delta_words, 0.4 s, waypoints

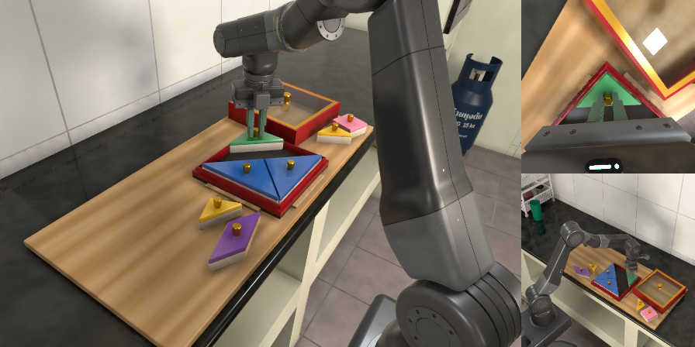R 15 451 775, 0 100 0, 97 0 25, 15. Base. Camera 521, 4 60 80, 100 -6 0

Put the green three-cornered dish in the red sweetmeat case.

R down 1 open 21 B500500500
